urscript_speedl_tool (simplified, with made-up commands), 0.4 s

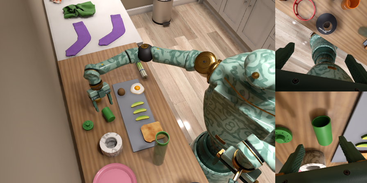R -174 1107 711, 22 91 -36, 83 2 56, 74. L 319 832 256, 0 100 0, -65 0 76, 110. Base. Camera 1196, 1 81 59, 100 -1 0

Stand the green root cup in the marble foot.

right: speedl(in_tool([0.013, -0.003, 0.021, -0.01, -0.01, 0.03]), a=5)
right: rq_move(83)
left: speedl(in_tool([0.000, 0.000, 0.000, 0.00, 0.00, 0.00]), a=5)
left: rq_move(0)
set_base([0.000, 0.000, 0.000])
